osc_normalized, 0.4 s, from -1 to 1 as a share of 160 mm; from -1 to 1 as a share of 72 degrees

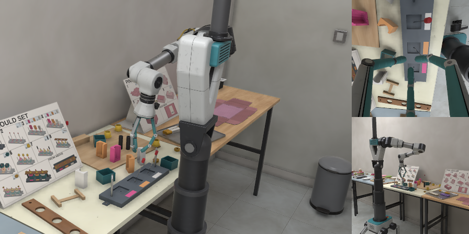R 293 -169 961, 10 7 -99, -78 62 -4, 23, tips 0 -17 199, 16 9 199, -15 10 199. Base. Camera -387 1265 1705, 32 -88 -35, -92 -38 9

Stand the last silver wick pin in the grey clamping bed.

[0.450, -0.352, 0.031, -0.005, -0.005, -0.038, 0.71, 0.000, 0.000, 0.000, 0.006, -0.004, 0.000, 0.000, 0.000, 0.000, 0.000, 0.000, 0.000]
